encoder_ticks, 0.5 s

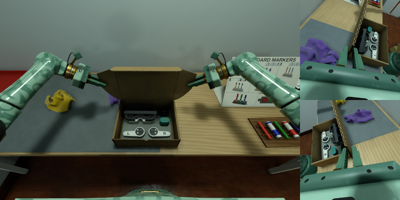R joints 60 44 -52 73 136 -82 -46, 566 -199 228, 12 80 -59, 99 -14 1, 14. L joints 57 42 -43 69 136 -92 -46, 568 227 227, 11 -80 -59, -99 -13 0, 14. Torso joints 372. Base. Head 0 50. Camera 132 0 624, 64 0 -77, 0 -100 0
2732,2547,1455,2883,3594,1115,1520,14,2696,2527,1558,2829,3593,1003,1526,14,372,0,0,2048,2047,2618

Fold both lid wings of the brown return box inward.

2663,2626,1407,3115,3306,1453,1743,14,2574,2597,1565,3073,3337,1326,1704,14,373,0,0,2048,2047,2618
